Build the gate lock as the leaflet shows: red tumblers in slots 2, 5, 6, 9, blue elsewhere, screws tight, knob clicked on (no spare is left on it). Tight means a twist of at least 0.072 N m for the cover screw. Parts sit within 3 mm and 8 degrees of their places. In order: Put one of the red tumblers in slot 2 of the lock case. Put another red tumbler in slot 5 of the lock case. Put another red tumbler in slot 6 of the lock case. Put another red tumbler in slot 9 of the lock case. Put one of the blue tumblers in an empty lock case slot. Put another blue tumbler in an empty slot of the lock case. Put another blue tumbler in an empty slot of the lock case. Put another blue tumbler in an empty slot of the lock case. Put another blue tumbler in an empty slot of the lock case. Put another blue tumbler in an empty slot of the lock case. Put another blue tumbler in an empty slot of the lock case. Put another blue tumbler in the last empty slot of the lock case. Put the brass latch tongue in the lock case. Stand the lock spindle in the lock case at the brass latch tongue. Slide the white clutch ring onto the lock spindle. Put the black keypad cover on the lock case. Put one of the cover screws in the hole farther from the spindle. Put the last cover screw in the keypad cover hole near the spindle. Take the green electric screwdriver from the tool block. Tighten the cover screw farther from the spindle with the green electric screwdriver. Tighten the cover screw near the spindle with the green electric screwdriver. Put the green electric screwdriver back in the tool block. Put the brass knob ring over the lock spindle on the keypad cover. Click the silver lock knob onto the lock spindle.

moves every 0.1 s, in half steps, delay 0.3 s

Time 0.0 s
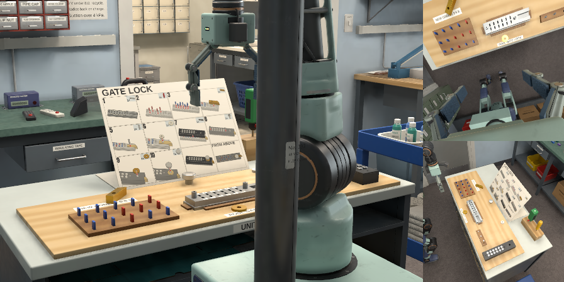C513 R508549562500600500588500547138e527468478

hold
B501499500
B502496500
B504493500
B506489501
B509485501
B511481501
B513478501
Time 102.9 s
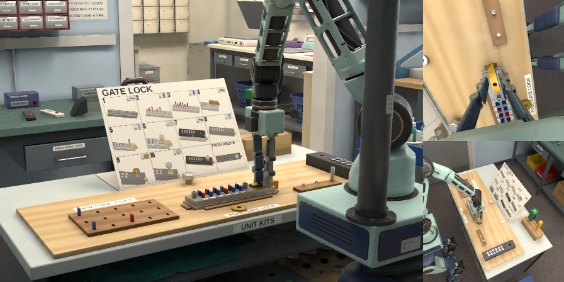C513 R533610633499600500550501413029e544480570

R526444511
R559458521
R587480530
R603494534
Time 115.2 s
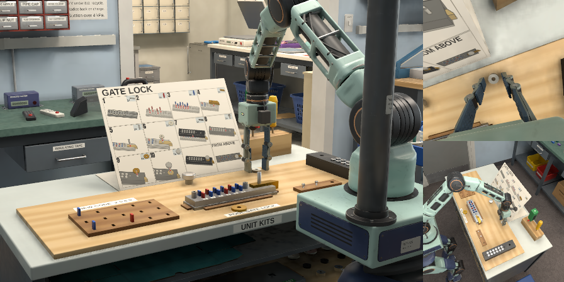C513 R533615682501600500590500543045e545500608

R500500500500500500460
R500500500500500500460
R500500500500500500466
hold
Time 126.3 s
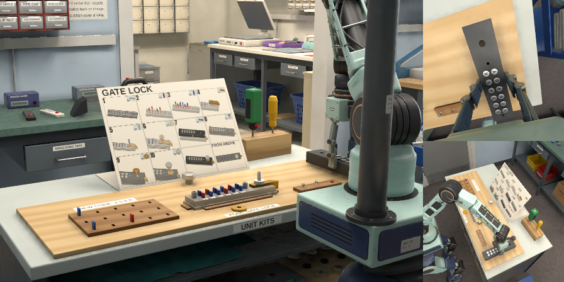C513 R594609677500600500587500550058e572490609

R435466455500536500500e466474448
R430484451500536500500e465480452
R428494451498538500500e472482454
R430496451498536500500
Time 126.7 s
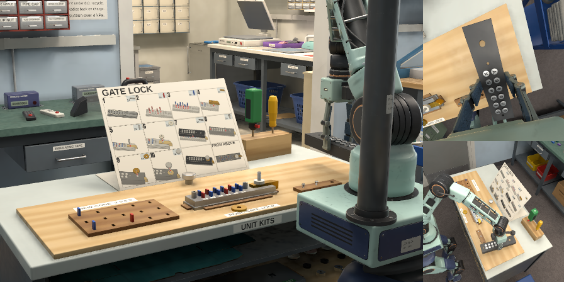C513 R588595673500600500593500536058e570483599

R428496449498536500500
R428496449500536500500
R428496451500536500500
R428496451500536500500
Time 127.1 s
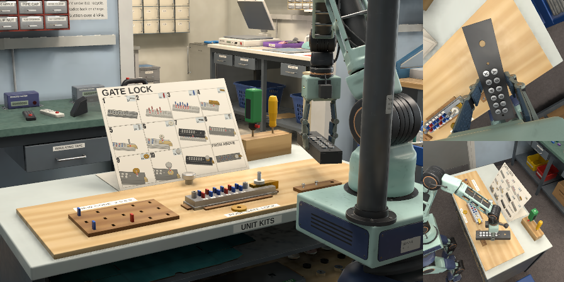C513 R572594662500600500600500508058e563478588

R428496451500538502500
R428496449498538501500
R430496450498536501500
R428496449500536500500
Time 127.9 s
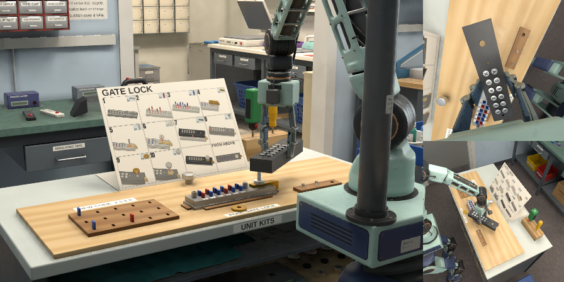C513 R541594641500600500588500453058e558474570

R428498451500538500500e480504472
R430502451500536500500
R440518458500530500500
R453534466500524502500
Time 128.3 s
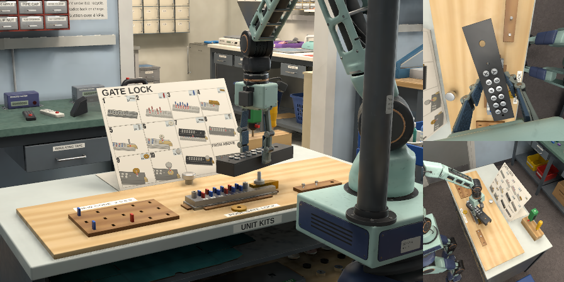C513 R525594630500600499571500430058e553474564

R472538479500514502500
R490528491
R500516500
R502508500500500500500
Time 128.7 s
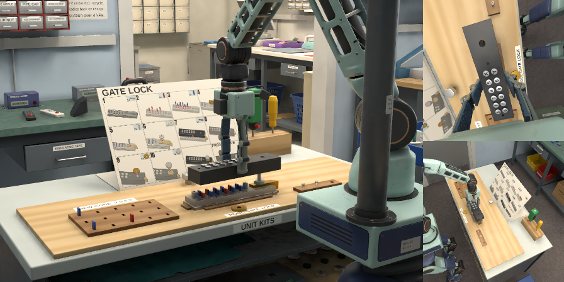C513 R512598620500600500552500415058e547476559

R500502500
hold
hold
R502496500
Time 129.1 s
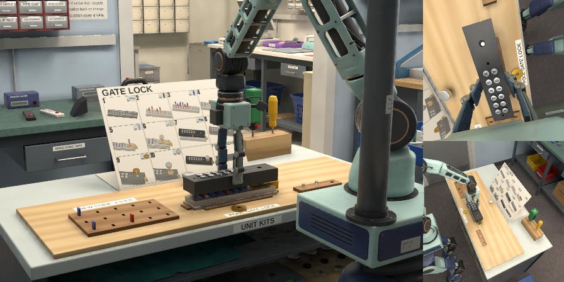C513 R511604619500600499551500414058e544478560

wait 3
R500498500
R498500500502502500500
R499504498
R500506498
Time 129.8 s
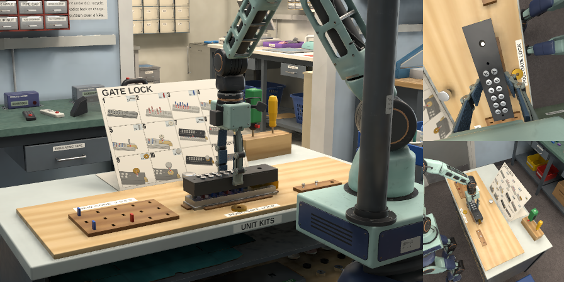C513 R511604619500600500551500414058e543478560

R500506500
R500506500
R500508500
R502508500
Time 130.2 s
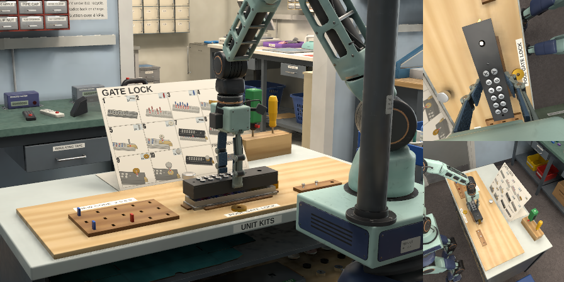C513 R510606619500600500550500413058e543479560

R500508500
R500512498
R500496500
hold
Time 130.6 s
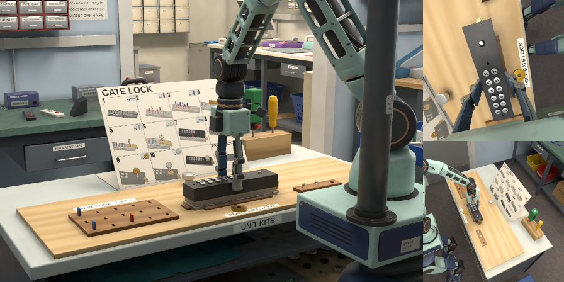C513 R510607619499600500550501413058e541479561

hold
hold
hold
hold
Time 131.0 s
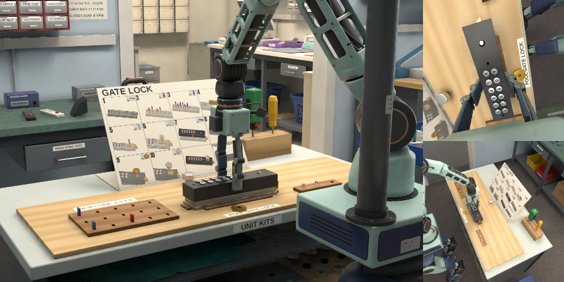C513 R510607619500600500550500413058e542479561

hold
R500496498
R500496498500498500500
R500498498
R500500500
R500504498
R500504498
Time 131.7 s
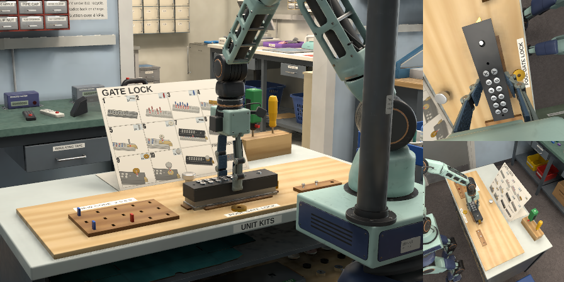C513 R510607619500600501551501414058e542479561

R500504498
R500506500
R500506500
R500504500
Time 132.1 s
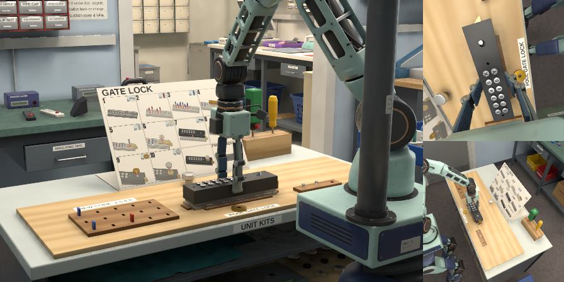C513 R510609619500600501551501414058e541480561

hold
R500498498
hold
hold
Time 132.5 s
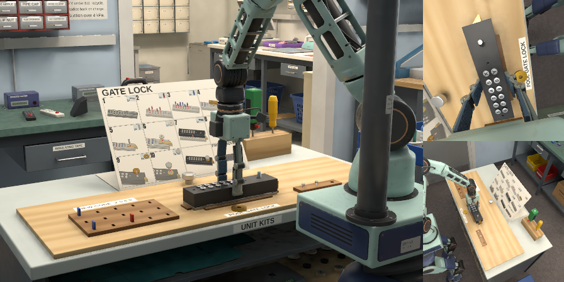C513 R510611619500600500551501414058e540481562

hold
R500500498500500500512
hold
hold
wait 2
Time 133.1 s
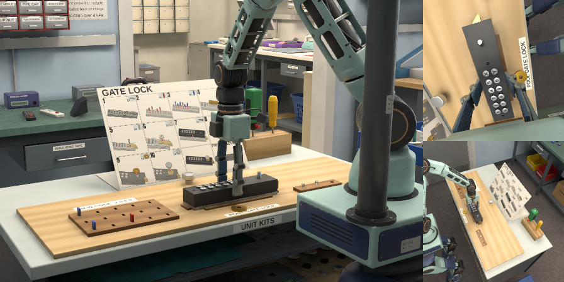C513 R510611619499600501551501414061e540481562

hold
R500482500
R501464502
R509448504
R521442507500500500460
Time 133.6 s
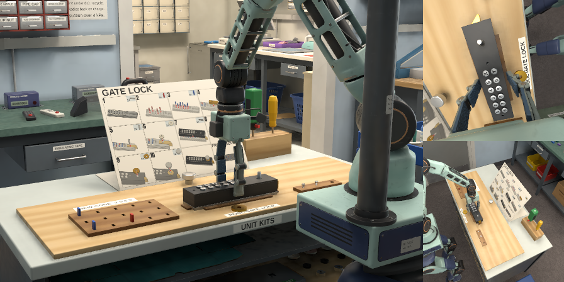C513 R510610619500600500551501414070e540481562

R549452518500500500460
R578472528500500500460
R595490534498500500462
R598498535
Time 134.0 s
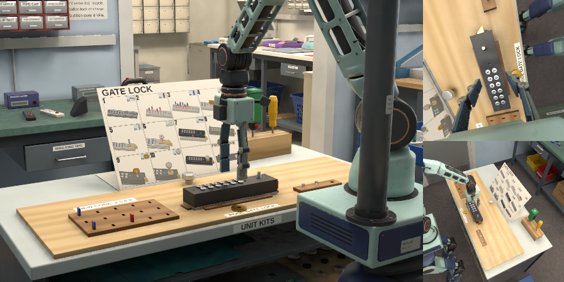C513 R514599620499600501551501414064e547476559

R599500533
R597500533
R598502535
R595510534
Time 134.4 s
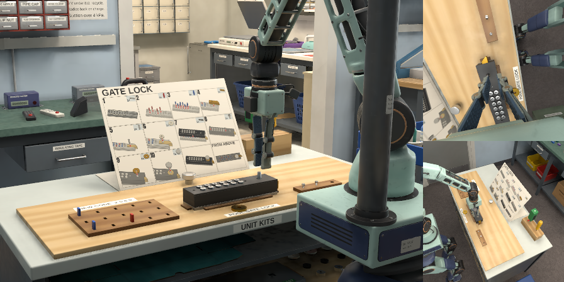C513 R534597627499600500551501414021e557473562

R576528525
R551544517
R527544509
R510532502500502498500
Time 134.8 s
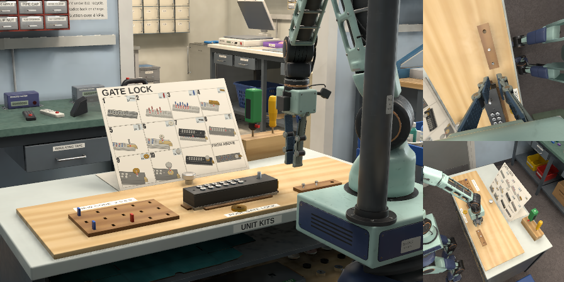C513 R555598635498600500551501414021e562472567

R502518500
R498510501500500498500
hold
R500502500
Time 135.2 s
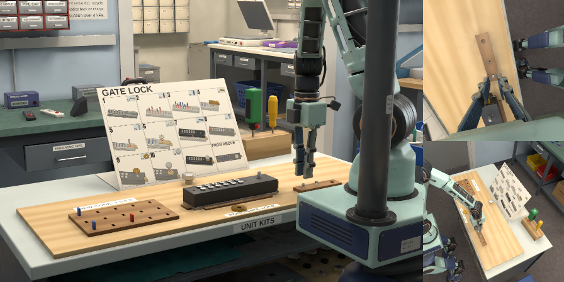C513 R560607636499600500550500413021e558475574

hold
hold
hold
R500516500
R502528500e479512517
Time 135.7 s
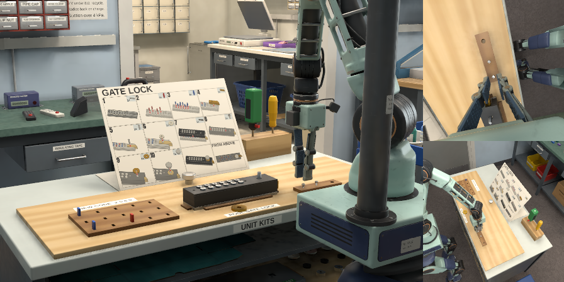C513 R560608636500600500550500413021e557475575

R502526500
R500516500
hold
R500502500
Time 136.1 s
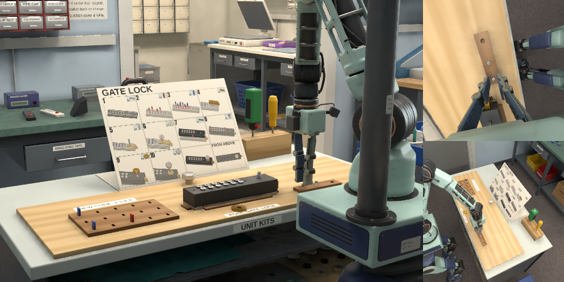C513 R560612637500600500550500413021e555477577

R500500500500500500479
hold
R500500500
hold
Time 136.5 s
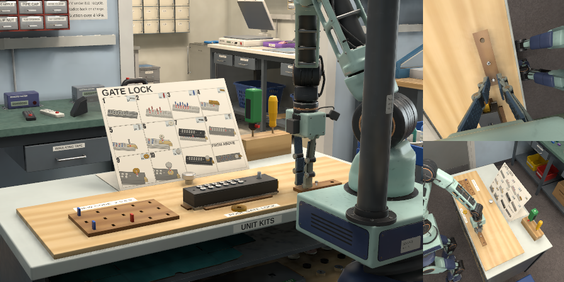C513 R560613636500600500550500414021e554478578

hold
hold
hold
hold
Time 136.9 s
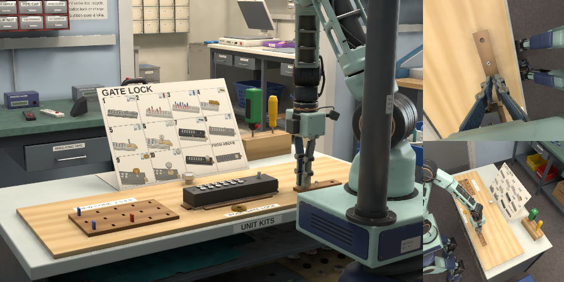C513 R560613636500600500550500414008e554478578

R500486500
R498468500
R494448499
R487436495
R461436484500500500500
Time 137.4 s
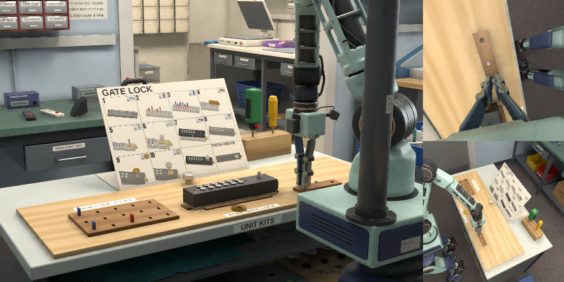C513 R560612636500600500550500413008e554477578

R433446473
R412468464
R405488460
R401498461
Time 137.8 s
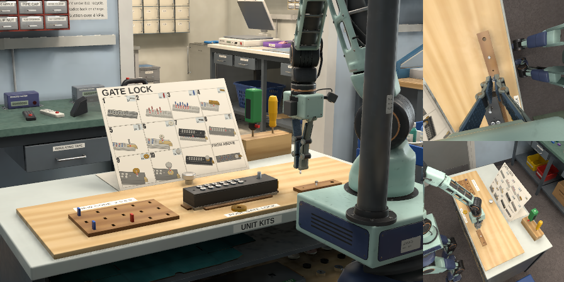C513 R556599635499600500550501413008e561472568

R401500459
R401500459
R401500459
R401502459
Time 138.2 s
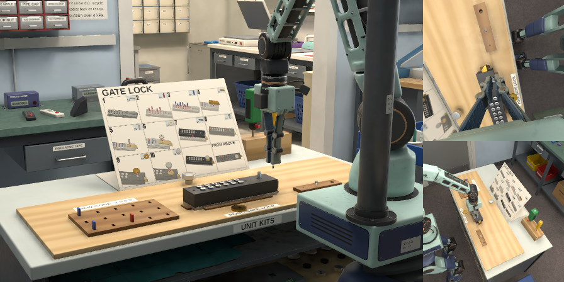C513 R536595627501600500550500413008e560471562

R401502459e456516479
R403500459e454520478
R405502460e455520481
R416508465e456522485
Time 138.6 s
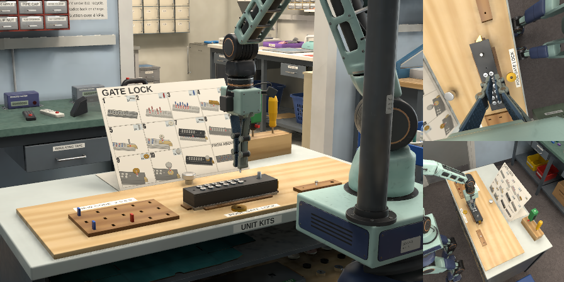C513 R515595618501600500550500413008e553474558

R431516472
R457524481
R483526494
R498518500
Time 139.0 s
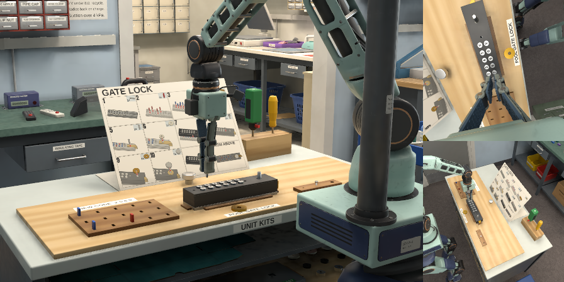C513 R494596609501600500550500413008e542478553

R500510500
R500504500
R500502500
hold
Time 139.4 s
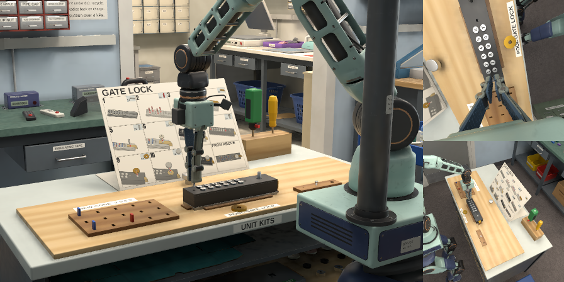C513 R488600606500600500550500413008e537481553

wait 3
R500502500
R500504500
R500508500
R500510500
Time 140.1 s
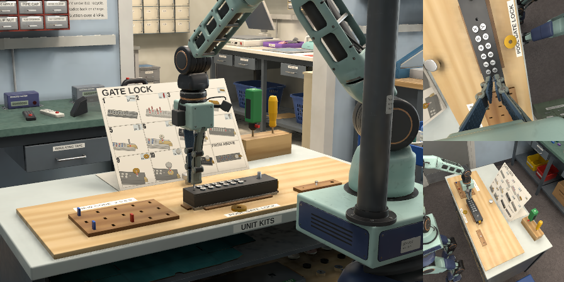C513 R488601606500600500550500414008e537482553

R500510500
R500510500
R500510500
R500510500
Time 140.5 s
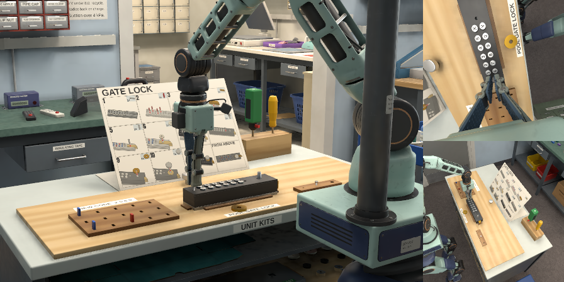C513 R488603606500600500550500414008e536482553

R500510498
R500508498
R500500500500500500500
R500498500
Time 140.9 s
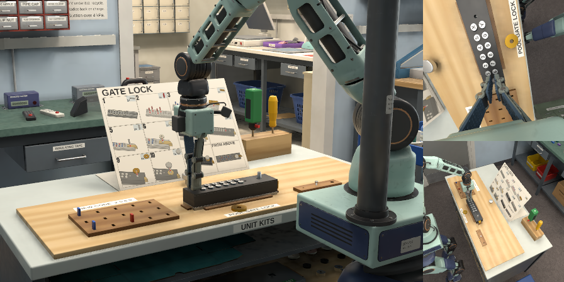C513 R488605606500600500550500414008e535483553

hold
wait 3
R500498500500500500510
R500498500498500500507
hold
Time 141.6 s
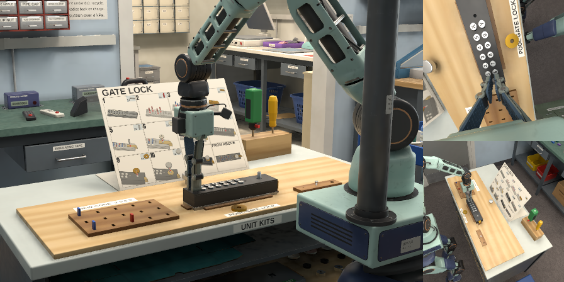C513 R488605606500600501550501413008e535483553

hold
R500500498
hold
hold
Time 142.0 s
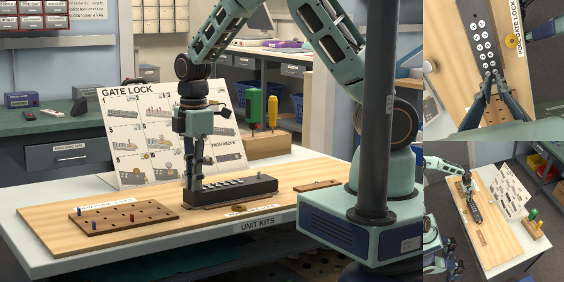C513 R488605606500600500550500413015e535483554

R500482500
R501466502
R518460509
R539464516
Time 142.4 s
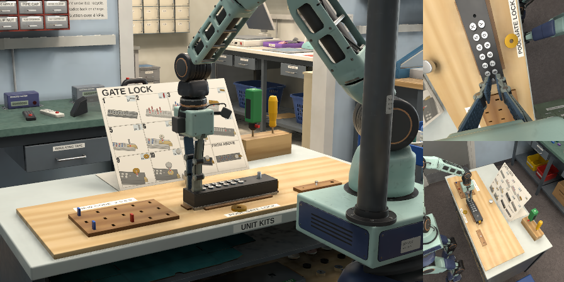C513 R488605606500600500550500413015e535483554

R565478529
R583492537500500500506
R593500542
R595500540
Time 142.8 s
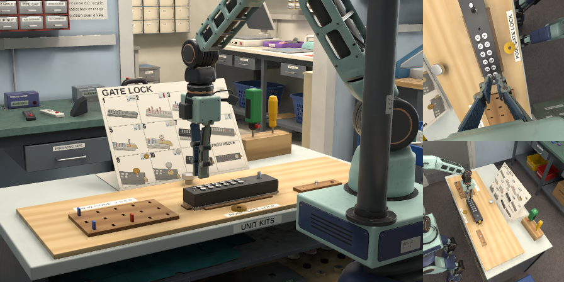C513 R494597609499600500550500414015e541479553

R593500540
R595500542
R595500542
R593500540
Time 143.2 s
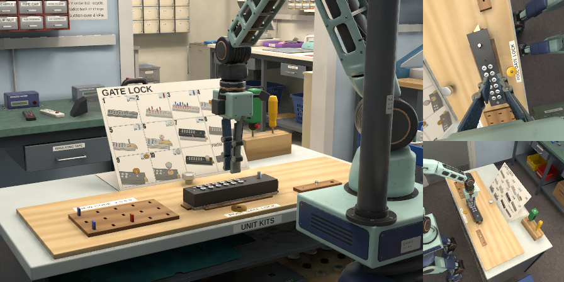C513 R514597618499600500550500413021e551475558

R593500540
R595500542
R595500542
R593500540e507502522
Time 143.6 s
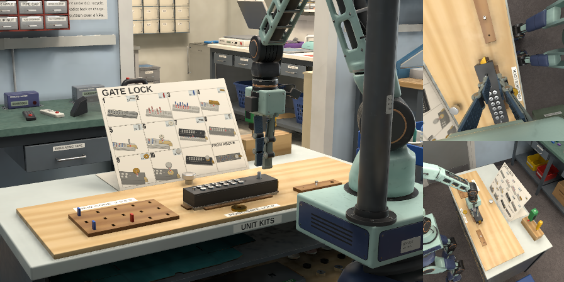C513 R535597627499600499550500414021e558472562

R593504540e499506527
R587510538
R570528532
R548544522
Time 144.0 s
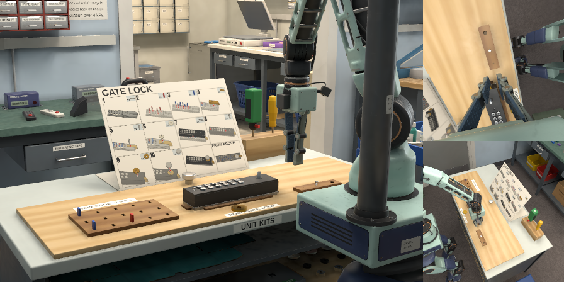C513 R555597636499600499550500414021e562472567

R526544511
R510532502
R502518499
R500510500
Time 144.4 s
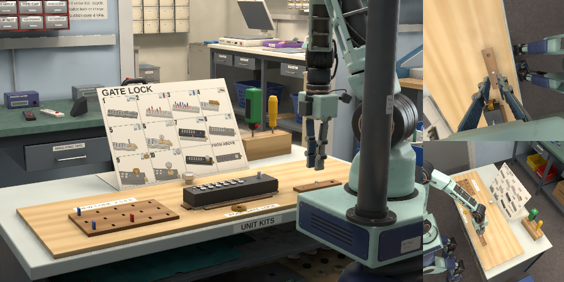C513 R569604642499600499550500413021e560475576

hold
R500502500
hold
hold
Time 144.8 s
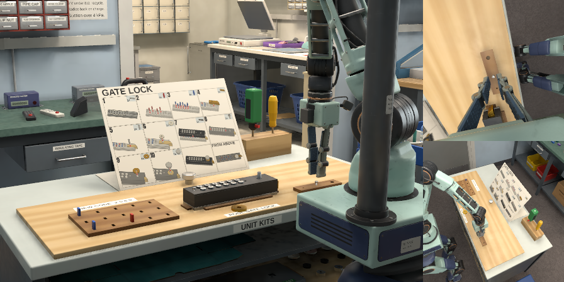C513 R570607642500600500550500413021e558477580

hold
R500514500
R500528500
R500528500
R500516500
hold
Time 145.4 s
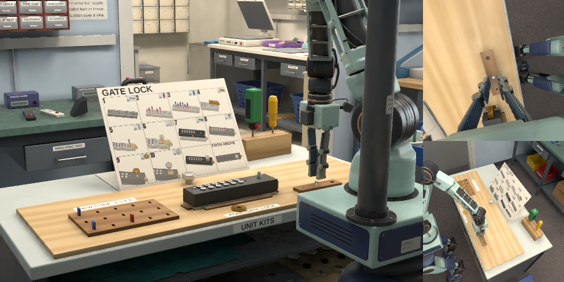C513 R570610642500600500550500413021e558477581

hold
R500500500500500500479
hold
hold
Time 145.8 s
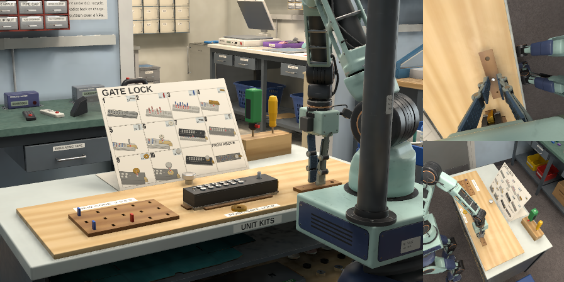C513 R570613642500600500550500413021e556479584

hold
hold
hold
hold
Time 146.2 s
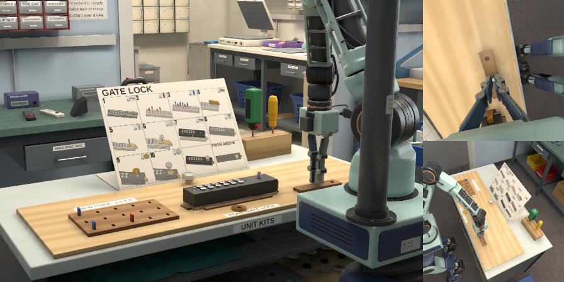C513 R570613642500600500550500413008e556479584

hold
R500486500
R498468500
R494448499
R486438497
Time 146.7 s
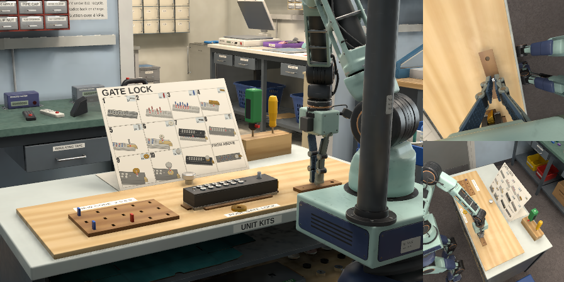C513 R570612642500600500550500413008e556479584

R462438488
R436446478
R417466471
R407486468
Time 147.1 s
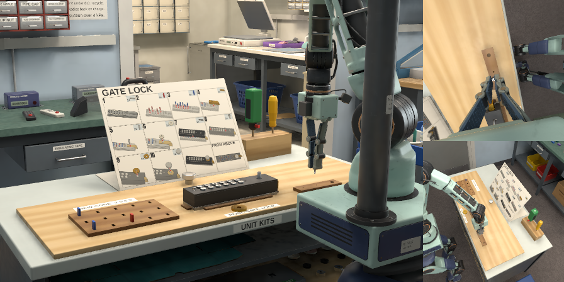C513 R567601641499600500550500413008e560475576

R401498467
R402502465e472504479
R402502465
R405502468
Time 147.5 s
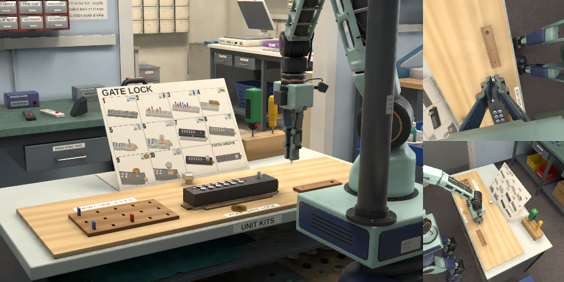C513 R549594635500600500550500413008e562472567

R417508471
R434518477
R460522486
R485524494
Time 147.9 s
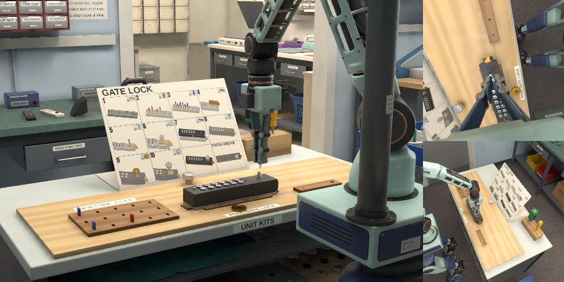C513 R528595628501600500550500413008e555473562

R498518500
R500512500
hold
hold
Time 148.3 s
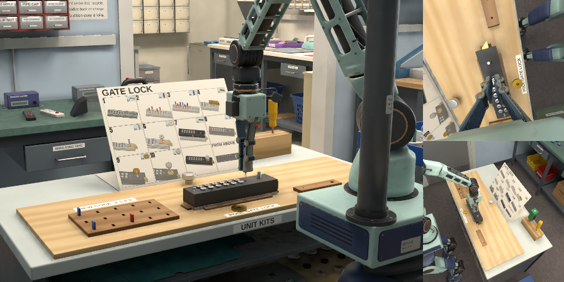C513 R521600625500600500550500413008e549476562

R500500500
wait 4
R498504500
R498508500
R500510500
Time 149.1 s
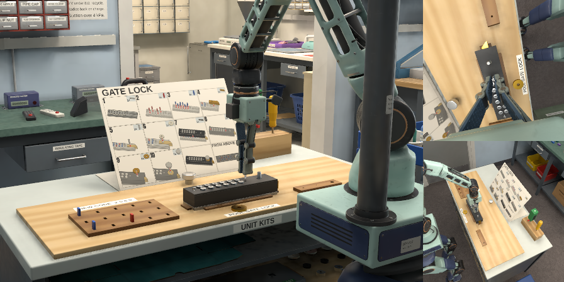C513 R521601625500600500550500413008e549476563

R502512500
R502512500
R500510498
R499510498
